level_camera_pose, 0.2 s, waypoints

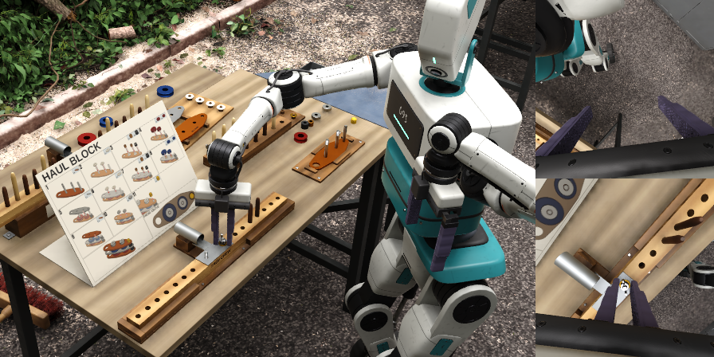R -53 1260 1377, 0 100 0, 100 0 -6, 22. L 358 998 1104, 0 100 0, 21 0 -98, 128. Base. Camera 1319, 3 61 79, 100 -5 0
R487815594500600500600500494022 L589749526500600500521500402128 B500500500

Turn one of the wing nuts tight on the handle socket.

R487815594500600500600500495025
